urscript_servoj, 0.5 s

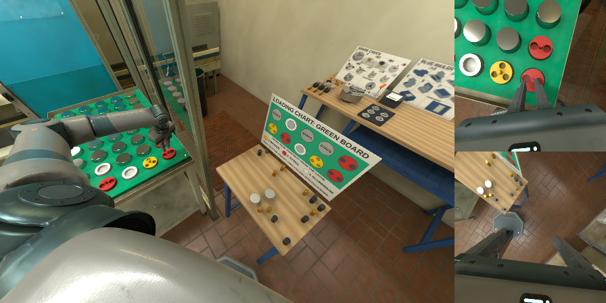R joints 130 76 -95 139 -57 104 -113, 333 -359 485, 0 0 -100, 0 -100 0, 128. L joints 41 71 -60 98 58 -80 112, 508 595 98, 3 26 -97, 99 -11 1, 22. Torso joints 942. Base. Head 25 50. Camera 125 33 763, 58 27 -77, 42 -91 0
servoj([2.2767, 1.3180, -1.6635, 2.4242, -1.0016, 1.8125, -1.9717]) # right
rq_move(0) # right
servoj([0.7088, 1.2437, -1.0390, 1.7140, 1.0188, -1.3996, 1.9558]) # left
rq_move(212) # left
set_torso([0.942])
set_base([0.000, 0.000, 0.0000])
set_head([0.4368, 0.8714])

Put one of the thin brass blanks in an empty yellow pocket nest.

servoj([2.2749, 1.3178, -1.6646, 2.4235, -1.0037, 1.8114, -1.9729]) # right
servoj([0.6201, 1.3498, -1.0676, 2.1201, 0.9822, -1.4006, 2.0781]) # left
rq_move(198) # left
set_base([0.000, 0.000, 0.0004])
